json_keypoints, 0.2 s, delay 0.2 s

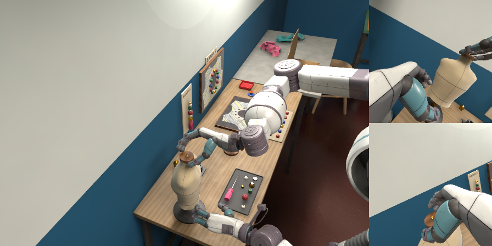R 644 248 1112, 47 68 -57, 87 -46 16, 62, tips 22 17 153, 33 98 154, 9 99 154. L 521 284 931, 73 -54 -42, -64 -75 -15, 71, tips 21 -12 153, 30 -104 155, 6 -104 154. Base. Camera 127 926 1919, 48 -63 -61, -81 -59 -4
{"right": {"points": [587.5, 167.0, 1180.3, 608.1, 267.4, 1105.8, 679.1, 229.5, 1118.9], "thumb": [21.6, 16.7, 153.4], "index": [33.4, 98.4, 154.2], "middle": [9.2, 99.0, 154.5]}, "left": {"points": [433.3, 349.1, 981.3, 491.4, 250.1, 923.9, 549.9, 318.2, 937.6], "thumb": [21.1, -12.4, 152.9], "index": [29.8, -103.5, 154.8], "middle": [6.0, -103.7, 154.5]}, "base": [0.0, 0.0, 0.000]}

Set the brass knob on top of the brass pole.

{"right": {"points": [584.1, 143.3, 1220.7, 604.6, 243.9, 1146.0, 676.4, 204.7, 1158.9], "thumb": [21.5, 18.0, 153.4], "index": [33.4, 99.4, 154.8], "middle": [9.2, 99.5, 154.5]}, "left": {"points": [433.4, 349.0, 981.5, 491.5, 250.2, 924.1, 549.8, 318.1, 937.6], "thumb": [21.0, -12.8, 152.8], "index": [29.8, -103.3, 154.4], "middle": [6.0, -103.5, 154.4]}, "base": [0.0, 0.1, 0.000]}
